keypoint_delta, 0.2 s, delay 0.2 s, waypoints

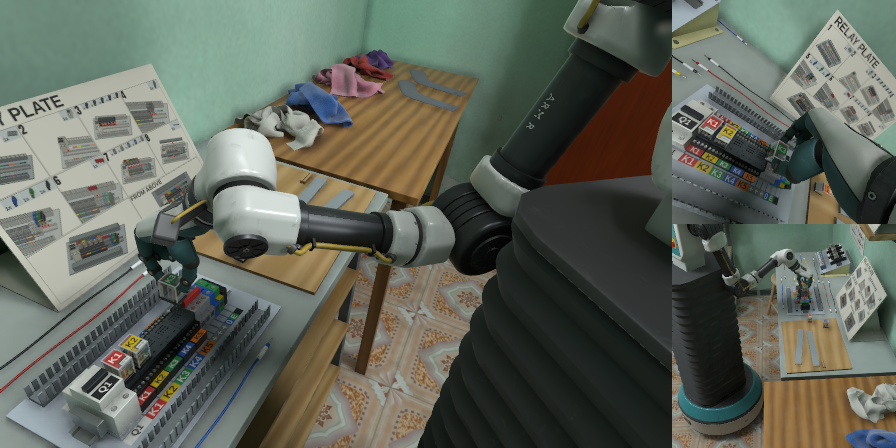R -181 425 438, 0 100 -1, -92 0 38, 13, tips 15 26 124, 16 64 125, 7 45 63, -10 42 56, -22 42 51. Base. Camera 1322, 6 57 82, 99 -11 0

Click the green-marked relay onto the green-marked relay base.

R487518458489500509513500497t503516496i502485495m500500500r500500500l500500500 B500500500
